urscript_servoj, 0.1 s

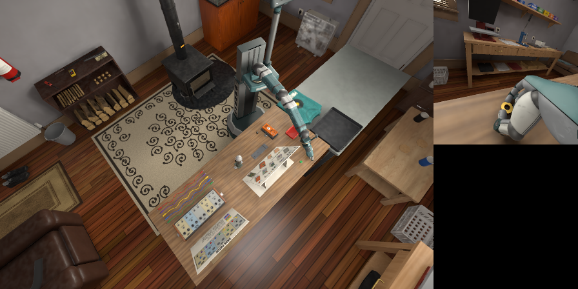R joints -2 82 33 20 40, 891 66 -4, 23 40 -89, 87 -48 1, 9, tips 18 29 106, 18 63 108, 6 44 65. Torso joints 640. Base. Camera 1134 -807 1551, -41 12 -90, 42 90 -7
servoj([-0.0393, 1.4349, 0.5680, 0.3489, 0.7064])
rq_move(230)
set_thumb([0.018, 0.029, 0.106])
set_index([0.018, 0.063, 0.108])
set_middle([0.006, 0.044, 0.065])
set_torso([0.640])
set_base([0.000, 0.000, 0.0000])

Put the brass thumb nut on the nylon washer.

servoj([-0.0396, 1.4387, 0.5611, 0.3566, 0.7079])
rq_move(255)
set_thumb([0.018, 0.031, 0.105])
set_index([0.018, 0.058, 0.106])
set_middle([0.006, 0.044, 0.064])
set_base([0.000, 0.000, -0.0003])
